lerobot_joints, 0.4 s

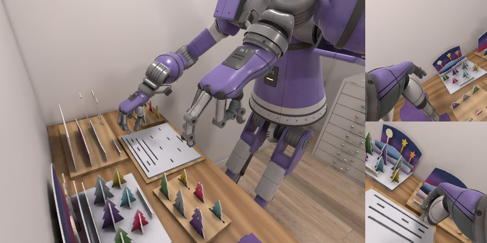R joints 32 47 -36 113 19 -66 46, 474 -221 898, 9 -1 -100, 100 0 9, 13, tips 15 33 125, 24 61 126, 6 61 125, -10 40 66. L joints 118 63 -95 125 66 -75 66, 462 202 1136, 0 0 -100, -100 0 0, 96, tips 15 12 123, 23 -106 124, 6 -106 125, -10 -41 66. Torso joints 507. Base. Camera 688 436 1337, -47 -71 -52, -84 54 3
{"right_j1.pos": 32.4, "right_j2.pos": 46.7, "right_j3.pos": -35.7, "right_j4.pos": 113.2, "right_j5.pos": 18.8, "right_j6.pos": -65.6, "right_j7.pos": 46.3, "right_grip.pos": 13, "right_thumb_x.pos": 14.7, "right_thumb_y.pos": 33.1, "right_thumb_z.pos": 124.7, "right_index_x.pos": 23.8, "right_index_y.pos": 60.9, "right_index_z.pos": 125.8, "right_middle_x.pos": 6.4, "right_middle_y.pos": 60.8, "right_middle_z.pos": 125.5, "right_ring_x.pos": -9.9, "right_ring_y.pos": 40.3, "right_ring_z.pos": 66.1, "left_j1.pos": 118.2, "left_j2.pos": 62.8, "left_j3.pos": -95.1, "left_j4.pos": 124.7, "left_j5.pos": 65.5, "left_j6.pos": -75.2, "left_j7.pos": 65.7, "left_grip.pos": 100, "left_thumb_x.pos": 15.1, "left_thumb_y.pos": 12.3, "left_thumb_z.pos": 123.0, "left_index_x.pos": 23.2, "left_index_y.pos": -105.6, "left_index_z.pos": 124.3, "left_middle_x.pos": 5.9, "left_middle_y.pos": -106.2, "left_middle_z.pos": 125.3, "left_ring_x.pos": -10.2, "left_ring_y.pos": -40.7, "left_ring_z.pos": 66.0, "t1.pos": 506.9, "forward.pos": 0.0, "left.pos": 0.0, "turn_left.pos": 0.0}

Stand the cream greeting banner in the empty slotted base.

{"right_j1.pos": 39.2, "right_j2.pos": 41.1, "right_j3.pos": -37.3, "right_j4.pos": 96.4, "right_j5.pos": 21.2, "right_j6.pos": -57.6, "right_j7.pos": 39.0, "right_grip.pos": 13, "right_thumb_x.pos": 14.7, "right_thumb_y.pos": 33.1, "right_thumb_z.pos": 124.7, "right_index_x.pos": 24.7, "right_index_y.pos": 61.0, "right_index_z.pos": 125.9, "right_middle_x.pos": 6.4, "right_middle_y.pos": 60.8, "right_middle_z.pos": 125.6, "right_ring_x.pos": -9.9, "right_ring_y.pos": 40.3, "right_ring_z.pos": 66.2, "left_j1.pos": 118.2, "left_j2.pos": 62.8, "left_j3.pos": -95.1, "left_j4.pos": 124.7, "left_j5.pos": 65.6, "left_j6.pos": -75.2, "left_j7.pos": 65.7, "left_grip.pos": 100, "left_thumb_x.pos": 15.1, "left_thumb_y.pos": 12.0, "left_thumb_z.pos": 123.1, "left_index_x.pos": 22.6, "left_index_y.pos": -105.7, "left_index_z.pos": 124.2, "left_middle_x.pos": 5.5, "left_middle_y.pos": -106.2, "left_middle_z.pos": 125.3, "left_ring_x.pos": -10.2, "left_ring_y.pos": -40.7, "left_ring_z.pos": 65.9, "t1.pos": 506.9, "forward.pos": -0.2, "left.pos": 0.1, "turn_left.pos": 0.0}
